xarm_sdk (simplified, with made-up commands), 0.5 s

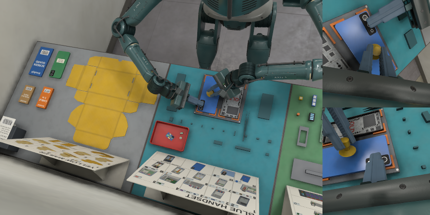R 431 -74 36, 5 83 -56, 100 -5 1, 0. L 382 -31 61, 14 -62 -78, -68 -63 38, 14. Base. Camera 830 98 1178, -28 -27 -92, -24 95 -20
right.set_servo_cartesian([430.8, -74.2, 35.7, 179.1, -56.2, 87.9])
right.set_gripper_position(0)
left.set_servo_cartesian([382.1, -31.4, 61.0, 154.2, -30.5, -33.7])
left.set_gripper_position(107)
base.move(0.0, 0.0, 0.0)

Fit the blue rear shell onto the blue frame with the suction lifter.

right.set_servo_cartesian([429.4, -75.5, 27.9, 179.9, -55.2, 87.3])
left.set_servo_cartesian([383.7, -33.0, 61.7, 154.1, -30.4, -33.7])
left.set_gripper_position(0)
base.move(0.2, 0.0, 0.0)
